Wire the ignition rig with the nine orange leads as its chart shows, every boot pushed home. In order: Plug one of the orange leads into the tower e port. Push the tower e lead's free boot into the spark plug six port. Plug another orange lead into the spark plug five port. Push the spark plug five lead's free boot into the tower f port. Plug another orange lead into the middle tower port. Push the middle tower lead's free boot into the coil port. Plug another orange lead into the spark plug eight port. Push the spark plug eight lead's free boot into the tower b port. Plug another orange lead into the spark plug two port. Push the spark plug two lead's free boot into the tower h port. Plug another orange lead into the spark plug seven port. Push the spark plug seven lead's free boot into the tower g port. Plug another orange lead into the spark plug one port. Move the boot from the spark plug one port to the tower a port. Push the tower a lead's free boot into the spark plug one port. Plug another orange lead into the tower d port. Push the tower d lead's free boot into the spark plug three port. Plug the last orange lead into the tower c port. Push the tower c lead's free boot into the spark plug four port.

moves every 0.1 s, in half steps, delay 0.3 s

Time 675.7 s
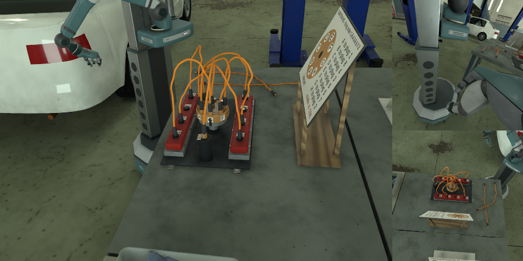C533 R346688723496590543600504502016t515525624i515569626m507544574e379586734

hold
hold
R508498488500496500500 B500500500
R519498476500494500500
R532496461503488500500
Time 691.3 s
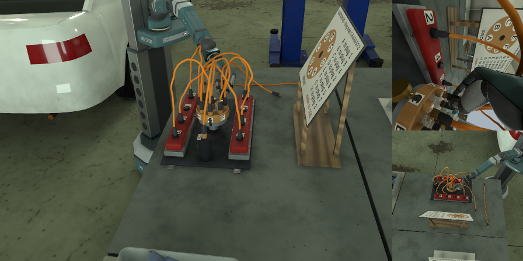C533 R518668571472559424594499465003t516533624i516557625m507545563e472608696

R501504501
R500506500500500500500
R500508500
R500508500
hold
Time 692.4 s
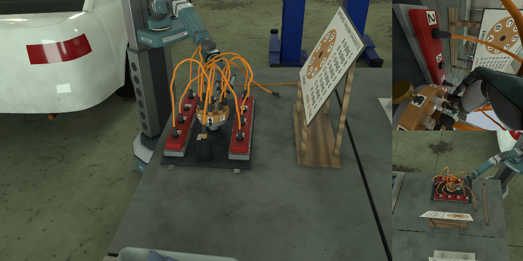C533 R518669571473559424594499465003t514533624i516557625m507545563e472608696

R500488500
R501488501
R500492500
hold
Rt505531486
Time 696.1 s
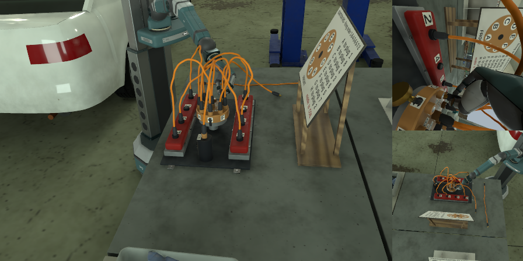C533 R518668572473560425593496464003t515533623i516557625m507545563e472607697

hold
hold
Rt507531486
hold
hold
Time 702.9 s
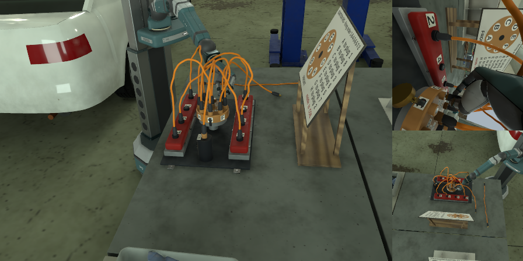C533 R518670572473560424593496464002t514534623i516557625m507545563e472607697

R501500499
R500500497
R500502497
R499506499
hold
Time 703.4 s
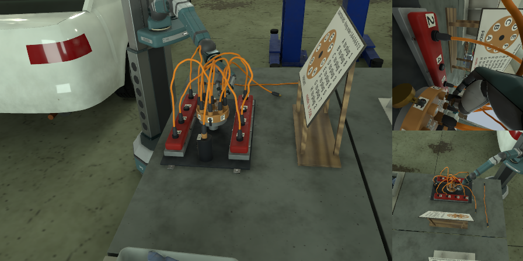C533 R518670572473560425593496464002t514534623i516557625m507545563e472608697

R501508499
R501508499
R499506499
R496504499t508530486
R497504500
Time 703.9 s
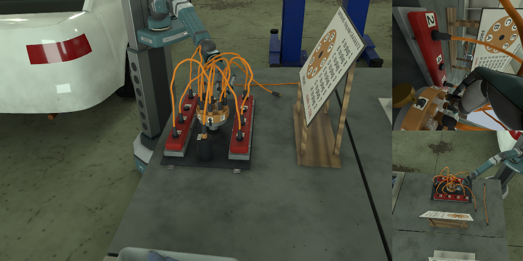C533 R518670572473560424593496464002t514534623i516557625m507545563e472608696

R500506500
R500508500
R500510500
hold
R497508500
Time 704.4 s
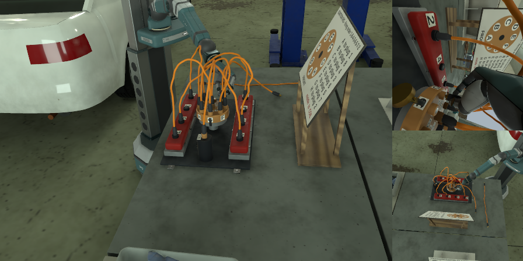C533 R518670572473560424593496464002t515534623i516557625m507545563e472608697

R497506500
hold
R500508500
hold
R499510499
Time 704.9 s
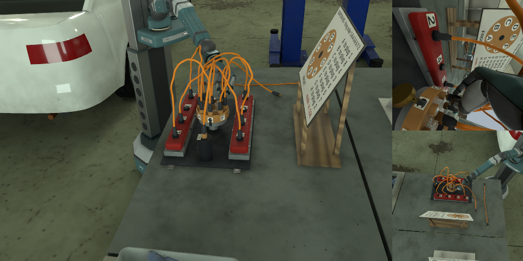C533 R518670572473560424593496464002t515534623i516557625m507545563e472607697

hold
R499506501
hold
hold
R499508499
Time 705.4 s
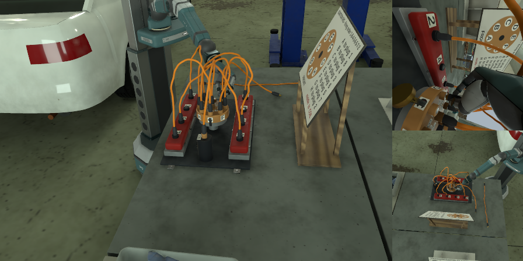C533 R518671572473560424593496464002t514534623i516557625m507545563e472607697

hold
R499510499
R500508500
R499506501
R500506500
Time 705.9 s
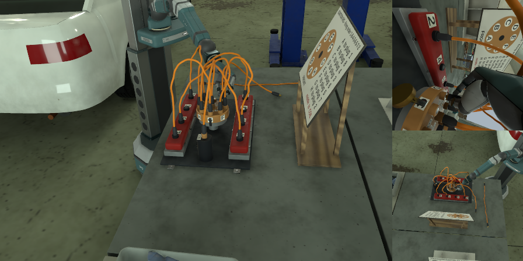C533 R518671573473560424593496464002t515534623i516557625m507545563e472607697

hold
R500508500
R500510500
hold
R500508500
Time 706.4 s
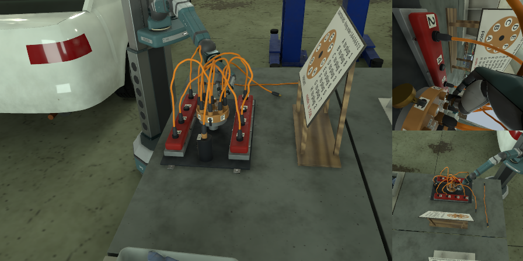C533 R518671573473560424593496464002t515534623i516557625m507545563e472607697

R501506499t509530486
hold
R501508499
hold
hold
hold
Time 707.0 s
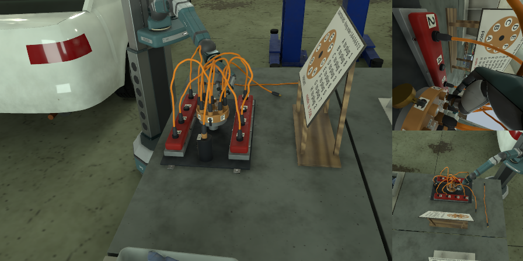C533 R518670573473560424593496464002t515534623i516557625m507545563e472607697

R504506498
R505506497
R505504497
R504502496
R501504499
R500506500
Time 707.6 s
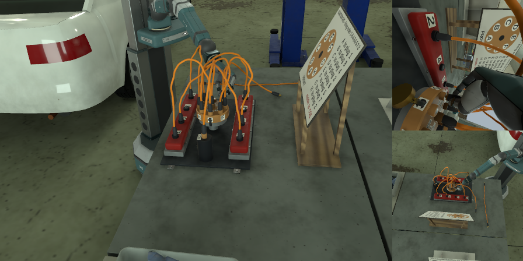C533 R518670572473560424593496464003t515533623i516557625m507545563e472608697

R501508501
hold
R503510500
R503508497
R503506497
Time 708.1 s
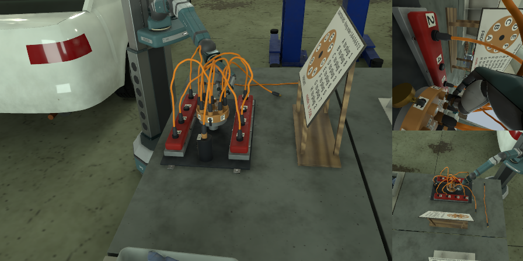C533 R518670572473560424593496464002t515534623i516557625m507545563e472608697

R501506496
R501504496
R500502497
R503502500
R504506501
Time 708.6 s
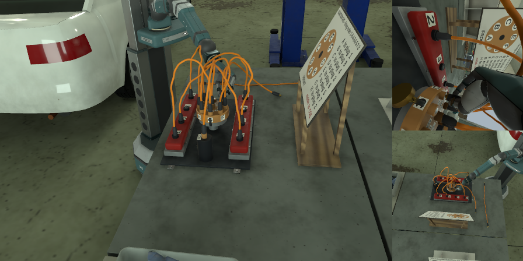C533 R518671572473560425593496464003t516533623i516557625m507545563e472608696

hold
R503508500
hold
R501510501
R500510500501500501500
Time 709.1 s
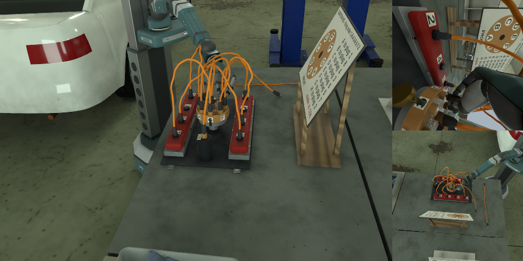C533 R518671572473560425593496464003t516533623i516557625m507545563e472608696

R501510499
R501512499503500503500
R500510500
R501508499
R500506500
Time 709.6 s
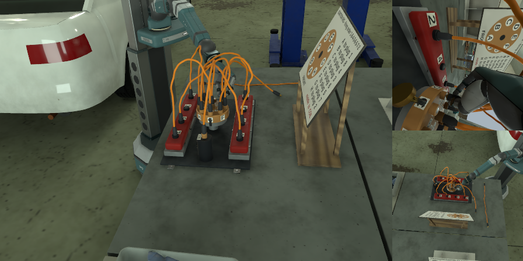C533 R518671572473560425593497464003t516534623i516557625m507545563e472608696

hold
R503504500
hold
hold
R503502497500500500500
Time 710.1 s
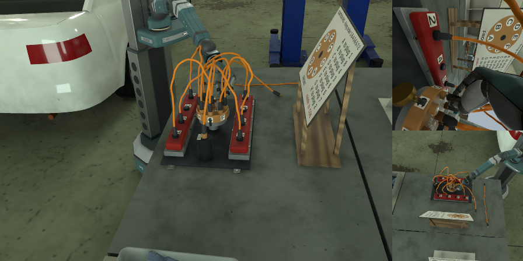C533 R518671572473560425593498464002t516534623i516557625m507545563e472608696

hold
R501506499
hold
R501508499
hold
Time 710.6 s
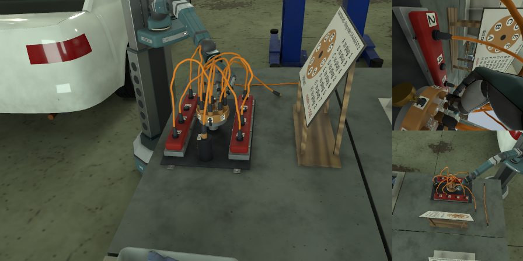C533 R518671572473560425593498464003t516533623i516557625m507545563e472609696

hold
R501504499
R499504499t506531486i506472486
R500504500
R499502501
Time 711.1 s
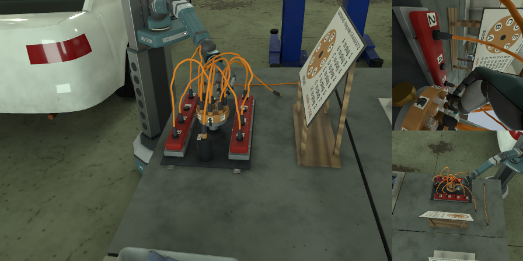C533 R518671572473560425593498464003t516533623i516557625m507545563e472609696

R500504503
R499506501
R500506500
R499508499
R499508501
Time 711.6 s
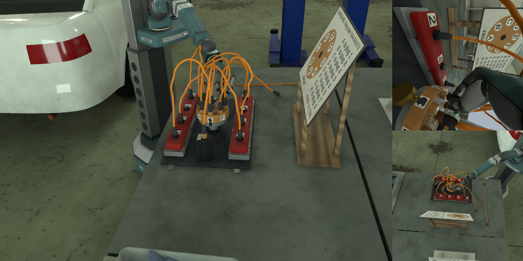C533 R518671572473560425593498464002t516534623i516558625m507545563e472608696

R499510501i506470485
hold
R500510500
hold
hold
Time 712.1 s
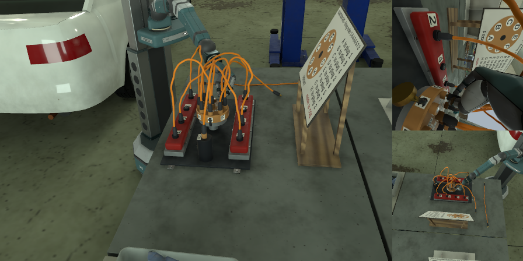C533 R518671572473560425593497464002t516534623i516558625m507545563e472608696

hold
hold
hold
R497508500
R499506501
R500506503
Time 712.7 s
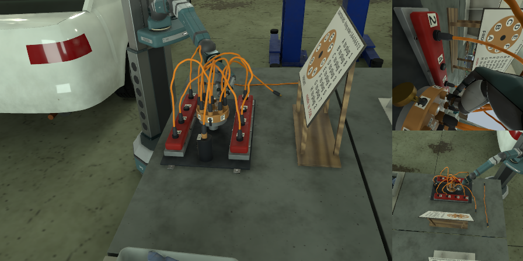C533 R518671572473560425593497464002t516534623i516558625m507545563e472608696

R501504501
R501504501
R503504503
R503502503
R504502501
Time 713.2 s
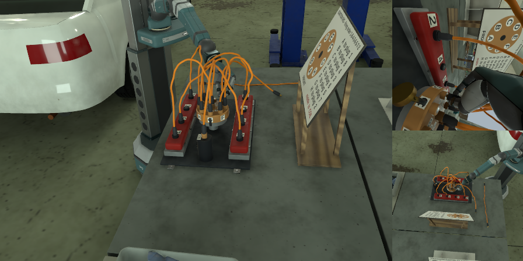C533 R518671572473560425593497464002t516534623i516558625m507545563e472608696

R506502500
R506500500
R506500500
R503504500
hold
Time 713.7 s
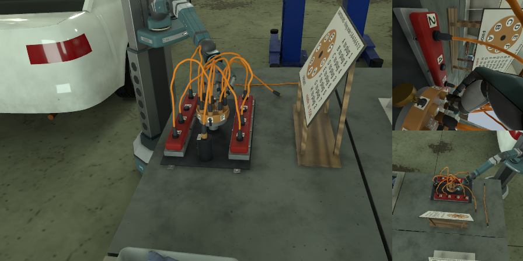C533 R518671572473560425593498464002t516533624i516557625m507545563e472608696

R501506501
R503508500
R503508500
hold
R503506497
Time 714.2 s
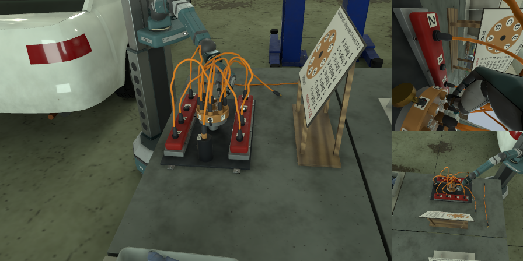C533 R518671572473560425593498464002t516533624i516557625m507545563e472608696

R504506496
R504504496
R503502497
R500504500
R500506500
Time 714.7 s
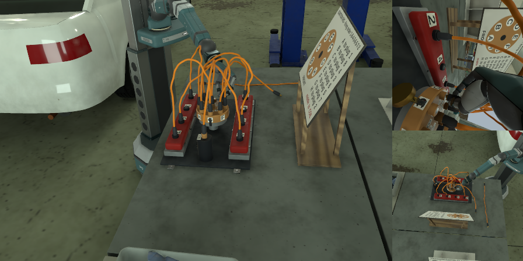C533 R518671572473560425593498464002t515533624i516557625m507545563e472609696

hold
R501508499
hold
R499506499
R497506497
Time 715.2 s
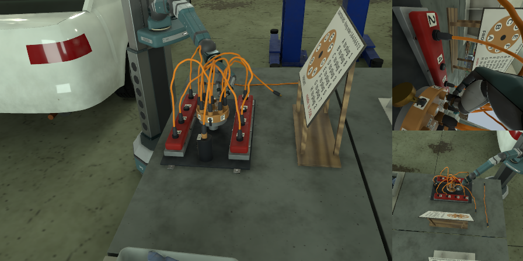C533 R518671572473560425593498464002t516534624i516557625m507545563e472609696

R497506495
R497504497
R496502499
R496504499
R494502500500500500500
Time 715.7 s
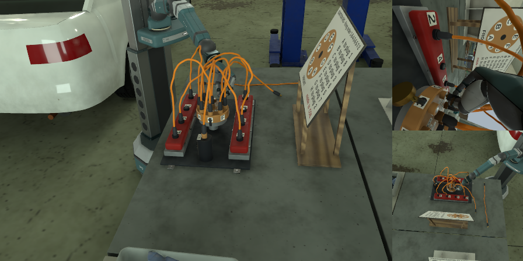C533 R518671572473560425593498464002t516534624i516557625m507545563e472609696

R496502502t504530486
R496504502
R497506500
R497506500
R497508500
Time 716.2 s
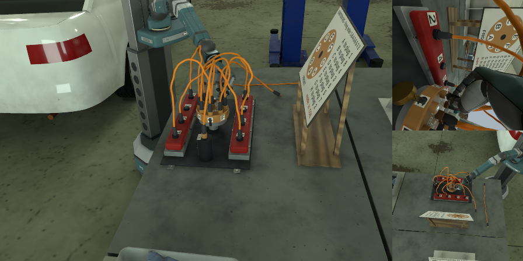C533 R517671572473560425593498464002t517534623i516558625m507545563e472608696

hold
R499510499
hold
hold
R496508502
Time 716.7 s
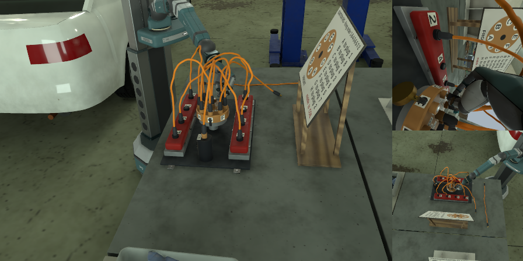C533 R518671572473560425593497464002t516534623i516558625m507545563e472608696

R497506500
R499508499
hold
hold
R499510499
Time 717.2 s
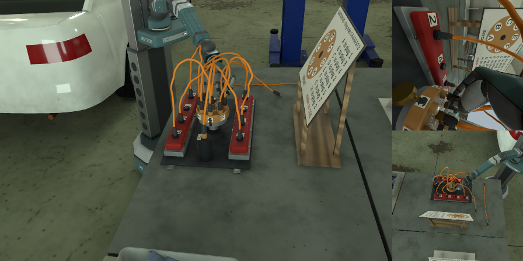C533 R518671572473560425593497464002t516534623i516558626m507545563e472608696

hold
R497506503
R497506500
R499508499
hold
R499510499
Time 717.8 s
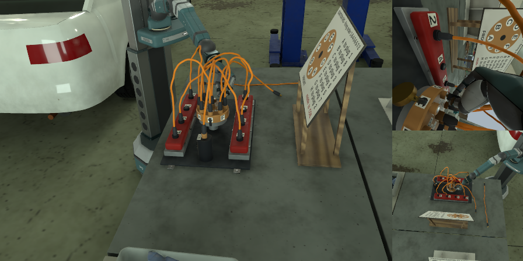C533 R518671572473560425593497464002t516534623i516558626m507545563e472608696

hold
R499510501
R500506503
R500506500
R499508499
hold
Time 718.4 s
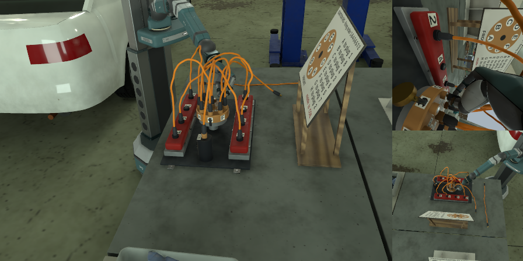C533 R518671572473560425593497464002t516534623i516558626m507545563e472608696

hold
hold
R499510501t504528488i506471485
R497512500
R497516500t504526489i505472486
R497518500
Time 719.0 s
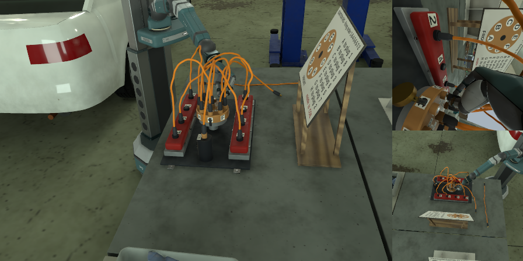C533 R518671572473560425593497464002t516534623i516558626m507545563e472608696

R496520502i505473487
R496524502t505525489
R497526500
R497528500t506524490
hold
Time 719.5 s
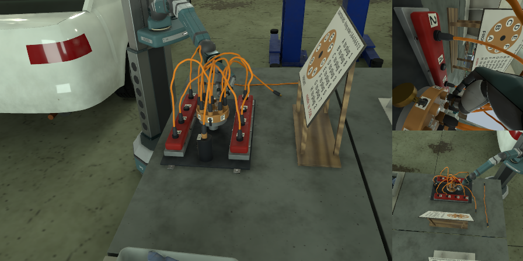C533 R518671572473559424593497464002t514535623i516558626m507545563e472608696

Rt504524490i505472486
hold
hold
hold
hold
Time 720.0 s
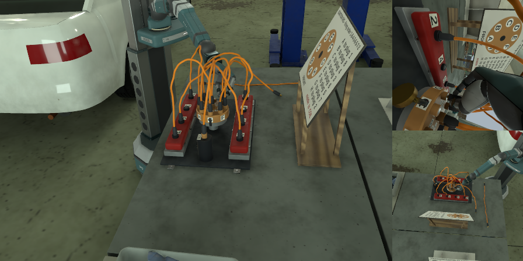C533 R518672572473559424593496464002t513535623i516558626m507545563e472608696

hold
hold
hold
hold
R496522499
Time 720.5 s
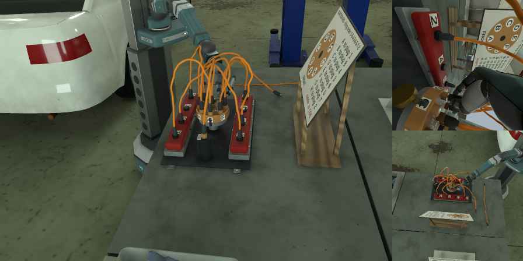C533 R518672572473559424593496464002t512535623i516558626m507545563e472608696

R497516497
R497512497
R499510499
R497508500
R497506500
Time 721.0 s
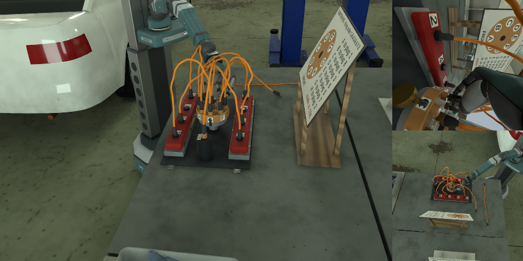C533 R518671572473559424593497464002t513535623i516558625m507545563e472608696

hold
hold
hold
R496508499
R494510497
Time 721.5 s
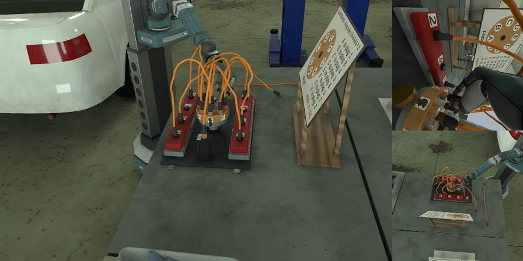C533 R518671572473560425593497464002t513534623i517558625m507545563e472608696

R494514497
R494518500
R494522500
R494524500
R493528499
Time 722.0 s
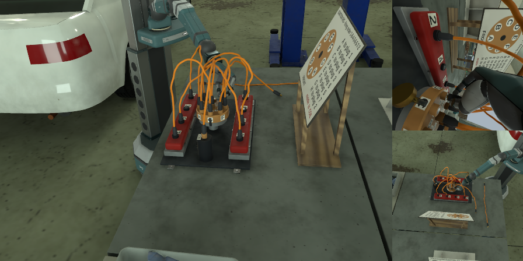C533 R518671572473560424593497464002t513534623i517558625m507545563e472608696

R493530499
R493530499
hold
hold
hold
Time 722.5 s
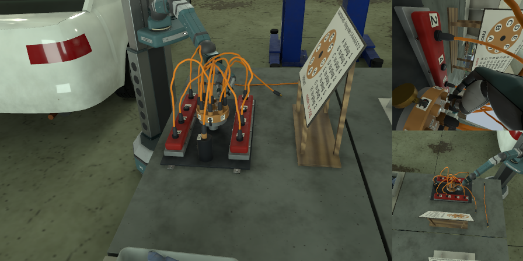C533 R518672572473559424593496464002t511535623i516558625m507545563e472609696

hold
hold
hold
hold
hold
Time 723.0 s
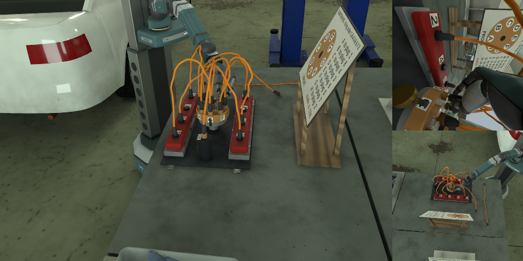C533 R518672572473559424593496464002t511535623i516558625m507545563e472609696

R494522497
R496516496
R496512496
R496508496
R494506497
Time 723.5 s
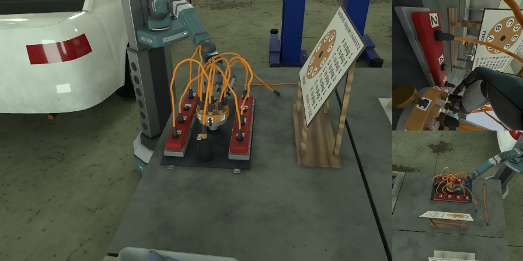C533 R518672572473559424593496464002t511535623i516558625m507545563e472609696

R494506497
hold
hold
hold
hold
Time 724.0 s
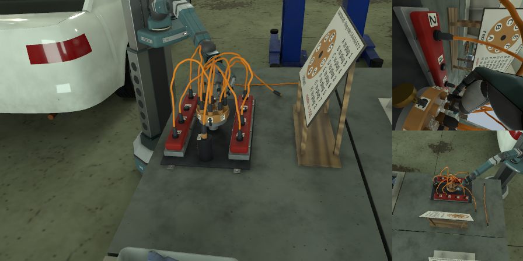C533 R518671572473560425593497464002t513535623i517558625m507545563e472609696

hold
hold
R496506499
hold
hold
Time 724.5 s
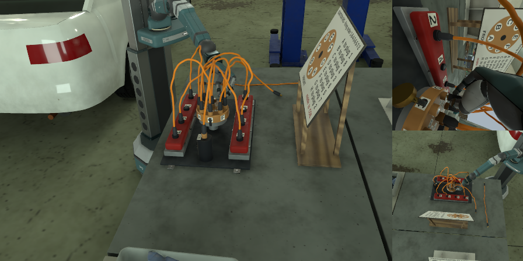C533 R518671572473560425593497464002t513535623i517558625m507545563e472609696

hold
hold
hold
hold
R500500500500500500500
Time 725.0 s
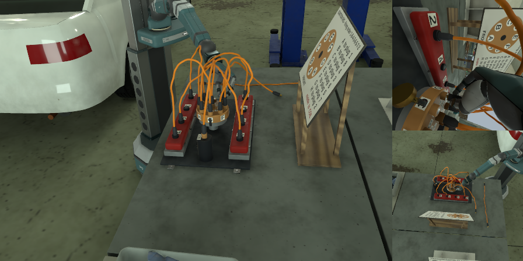C533 R518671572473560425593497464002t513534623i517558625m507545563e472609696

hold
hold
hold
R500500500
hold
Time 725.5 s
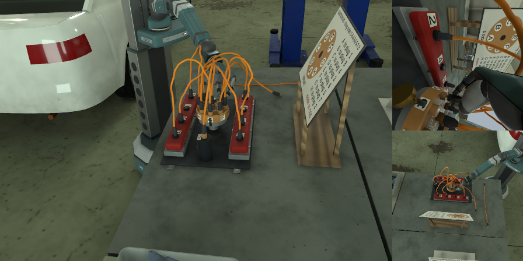C533 R518671572473560425593497464002t513534623i517558625m507545563e472608696

Rt503525490i504474487
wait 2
Rt502513496i502486495
Rt501500500i501500500
Rt500498500i500502500
Rt501497500i500504500
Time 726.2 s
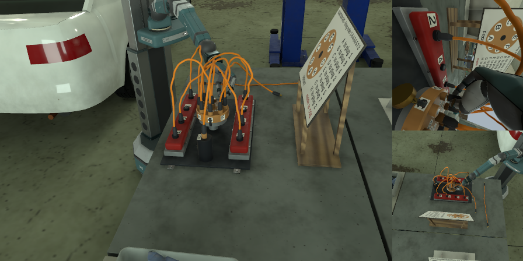C533 R518671572473560425593497464002t512534623i516557625m507545563e472608696

Rt501494500i499508500m500500502
Rt502493500i499509500m500500504
Rt502496500i499506500m499498508
Rt501499500i499502500m499498508
Rm499499507
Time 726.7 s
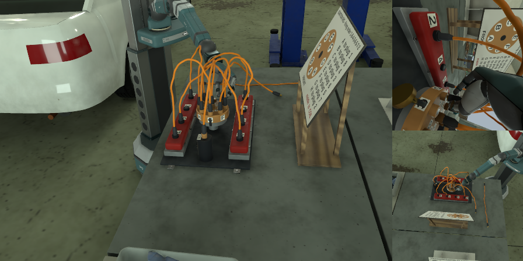C533 R518671572473560425593497464011t513528624i516564625m507545564e472608696

Rt501501501m500500502
Rm500501502
hold
hold
Rm500500501
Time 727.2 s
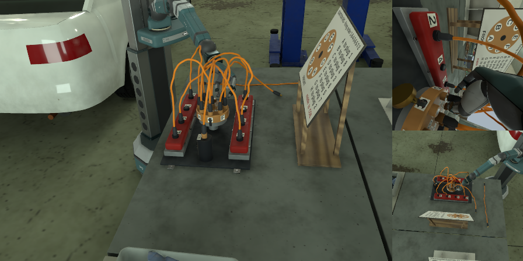C533 R518671572473560425593497464014t515526624i515568625m506543573e472608696

hold
hold
R494502497503500503500
R487504496503500505500
R490504496503500505500
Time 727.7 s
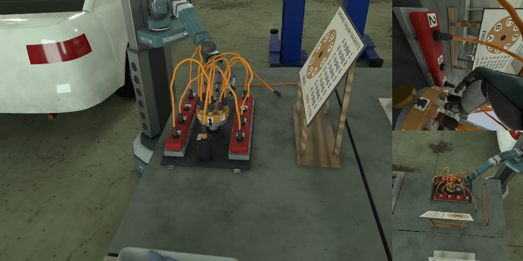C533 R518671572473560425593497464014t515526625i515568625m506543574e472608696

R496502499
hold
hold
Rt500506500i500495500
hold
